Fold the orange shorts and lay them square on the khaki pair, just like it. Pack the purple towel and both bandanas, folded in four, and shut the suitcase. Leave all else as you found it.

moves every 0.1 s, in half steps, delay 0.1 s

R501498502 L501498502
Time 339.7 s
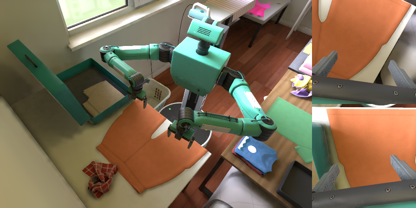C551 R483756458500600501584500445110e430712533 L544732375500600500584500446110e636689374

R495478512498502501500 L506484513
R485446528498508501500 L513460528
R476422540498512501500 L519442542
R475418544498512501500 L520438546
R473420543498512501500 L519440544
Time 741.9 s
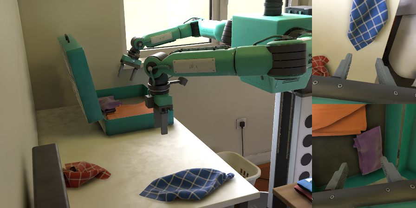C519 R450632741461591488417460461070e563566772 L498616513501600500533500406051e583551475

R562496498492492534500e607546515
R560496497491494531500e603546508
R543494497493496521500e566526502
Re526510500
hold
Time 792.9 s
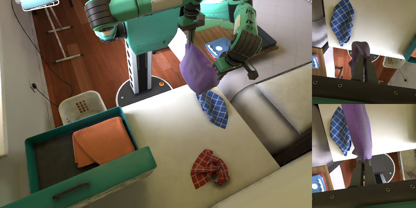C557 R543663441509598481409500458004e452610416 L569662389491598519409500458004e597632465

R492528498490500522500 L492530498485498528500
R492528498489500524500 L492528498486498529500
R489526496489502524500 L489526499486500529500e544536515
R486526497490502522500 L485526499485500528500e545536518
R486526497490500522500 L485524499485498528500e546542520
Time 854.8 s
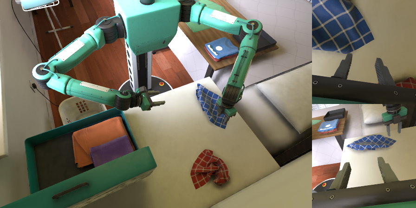C557 R511718400584537539542500409059e377683406 L602756390506599488543487411049e629671480

hold
hold
hold
hold
hold
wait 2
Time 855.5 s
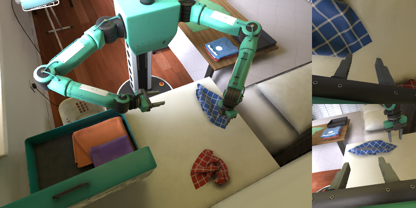C557 R511718401586531540542500409061e376688407 L603758389506599487541486410049e629673480

R502498505
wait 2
L502498501
hold
L502502501502500501500
L511518504507500504500e492512489
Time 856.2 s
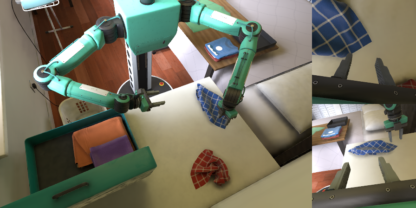C557 R511718401586531540542500409061e376688407 L603758389506599487541486410049e629673479

L523536504512498507500e486526479
L531546501516498509500e485538478
L529548502516500509500e483544477
Re505496496 L520540502511500506500e481534481
L507538504
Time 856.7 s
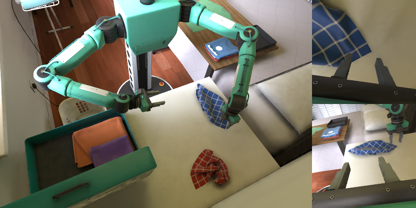C557 R511718401586531540542500409061e376688407 L609767389500600498542498409049e627679476

L501532503
L498532504
L500518500
L500506500
hold
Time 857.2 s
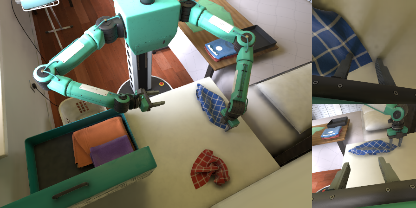C557 R511718401586531540542500409061e376687407 L610775389499600500542500409049e625685474

R502498501 L501504503498500499494
hold
hold
hold
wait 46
L501504503500500500490
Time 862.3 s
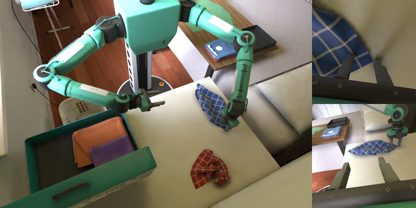C557 R511718401586531540542500409061e376687407 L609775389500600500542500409043e625685474

L501504503500500500490
L502504501498500499503
hold
L501504503498500499494
L501504503500500500490
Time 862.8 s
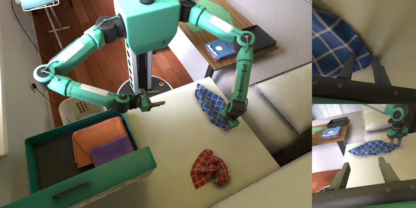C557 R511718401586531540542500409061e376687407 L610775389500600500542500409037e625685474

hold
L501504503498500499504
hold
L501504503
hold
L501504503500500500490
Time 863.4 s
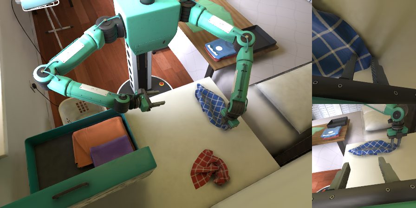C557 R511718401586531540542500409061e376687407 L610775389500600500542500409031e625685474

L501504503500500500490
L501504503500500500493
L501504503500500500504
hold
hold
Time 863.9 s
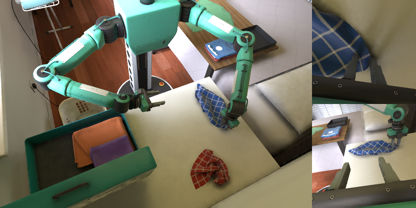C557 R511718401586531540542500409061e376687407 L610775389500600500542501409025e625685474

L500504504498500499490
L500504504498500499490
hold
L501504503500500500504
hold
hold
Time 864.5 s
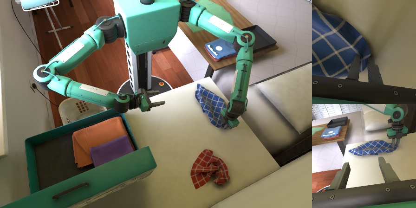C557 R511718401586531540542500409061e376687407 L610775389500600500542500409019e625685474

L501504503500500500490
L501504503500500500490
hold
L499504502500500500505
hold
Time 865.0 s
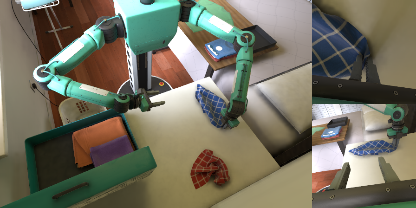C557 R511718401586531540542500409061e376687407 L610775389500600500542500409009e625685474

hold
L500504504
hold
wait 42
L500504504500500500493
L500504504500500500493
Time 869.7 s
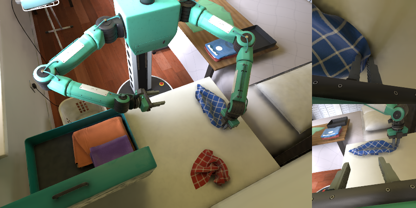C557 R511718401586531540542500409061e376687407 L610775389500600500542500409013e625685474

hold
L501504503500500500505
L501504503500500500495
L501504503500500500497
hold
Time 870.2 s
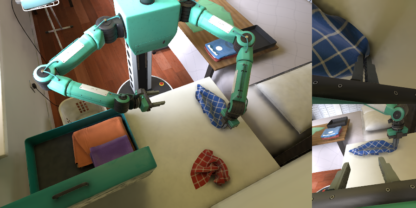C557 R511718401586531540542500409061e376687407 L610775389500600500542500409002e625685474

L501504503500500500505
L501504503500500500495
L500504504
hold
hold
hold
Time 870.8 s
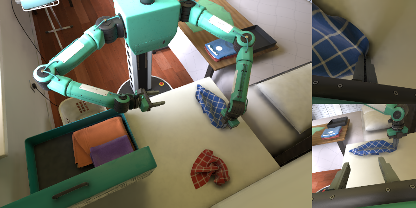C557 R511718401586531540542500409061e376687407 L610775389500600500542500409002e625685474

hold
L494466511
L490428518500502500500e516456516
L488402518498502499500e516440520
L486404522e513446518
L483410523499500506500e517456527
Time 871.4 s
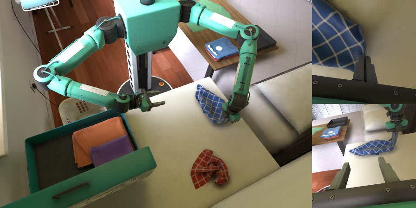C557 R511718401586531540542500409061e376687407 L607761392500600499542499409002e628677477

L484414525495500513500
L483420527493500517500
L481418526493500517500
L479418525494500515500
L478416527494500515500e518476537
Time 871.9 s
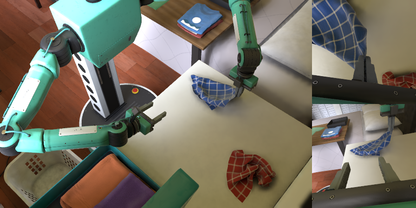C555 R485767431566531568572500430061e356736387 L571788461492599491572500430002e567716556

L470416517488500513500e502476540
L473418518488500513500e501478538
L473420518488500513500e500482537
L473418518489500512500e498482535
L470416517489502512500e497482531
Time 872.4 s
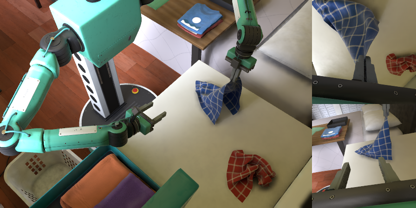C555 R485767431566531568572500430061e356736387 L564766465481596480572500431002e568710568

L470416517488502513500
L470416517488500513500
L472418516488500513500
L468420514486500514500e496488527
L465424511484500516500e496490527
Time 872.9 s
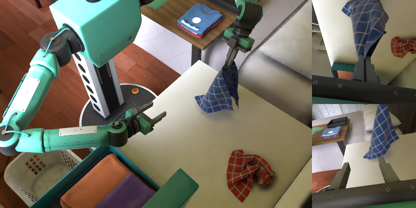C555 R485767431566531568572500430061e356736387 L556745469470590469572500430002e567706577

L464424510483500517500e497492524
L461426509483500517500
L461424509483500517500
L461424509483500517500
L464424510483500517500
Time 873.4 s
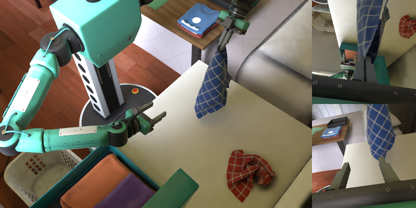C555 R485767431566531568572500430061e356736387 L546725471458579456572500431002e566704585

L464424510483500517500e497496518
L464424510483500517500e496492517
L461422509483500517500
L462424511483500517500
L464428510483502517500
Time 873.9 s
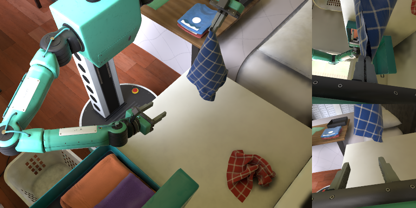C555 R485767431566531568572500430061e356736387 L537705473447564445572500431002e565703590

L478454508488502510500
L491482505495500504500
hold
L498500501
hold
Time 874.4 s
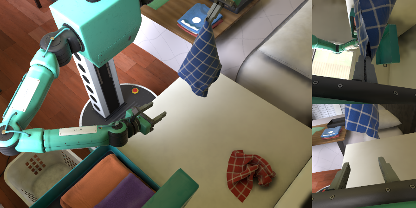C555 R485767431566531568572500430061e356736387 L533697474443557441572500431002e565704591

hold
L498500501
hold
hold
hold
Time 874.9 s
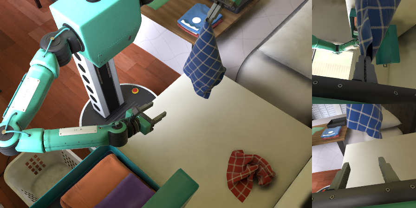C555 R485767431566531568572500430061e356736387 L533697474443557441572500431002e565704591

hold
hold
hold
hold
hold
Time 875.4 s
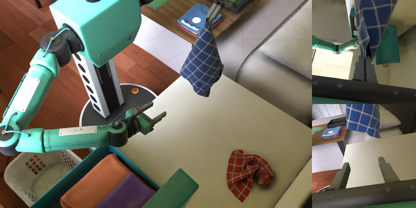C555 R485767431566531568572500430061e356736387 L533698474443557441572500431002e565704591

hold
hold
hold
hold
hold
